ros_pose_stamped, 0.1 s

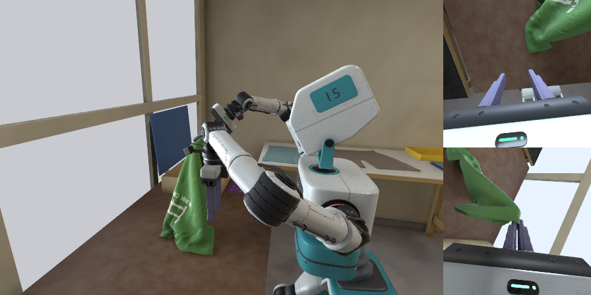R 560 -91 387, 71 32 -62, 56 27 78, 4. L 417 180 228, 0 0 -100, 0 -100 0, 60. Base. Camera 249 846 631, 21 -94 -27, -98 -22 0
right_pose: {position: {x: 0.5597, y: -0.0910, z: 0.3867}, orientation: {x: 0.482, y: 0.761, z: 0.362, w: 0.237}}
right_gripper: {position: 0.0044}
left_pose: {position: {x: 0.4173, y: 0.1803, z: 0.2281}, orientation: {x: 1.000, y: 0.002, z: -0.002, w: 0.002}}
left_gripper: {position: 0.0604}
base: {forward: 0.0000, left: 0.0000, turn_left: 0.000}

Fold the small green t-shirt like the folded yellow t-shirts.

right_pose: {position: {x: 0.5561, y: -0.0988, z: 0.4238}, orientation: {x: 0.531, y: 0.720, z: 0.357, w: 0.269}}
right_gripper: {position: 0.0037}
left_pose: {position: {x: 0.4171, y: 0.1804, z: 0.2281}, orientation: {x: 1.000, y: 0.002, z: -0.002, w: 0.002}}
base: {forward: -0.0001, left: 0.0000, turn_left: 0.000}
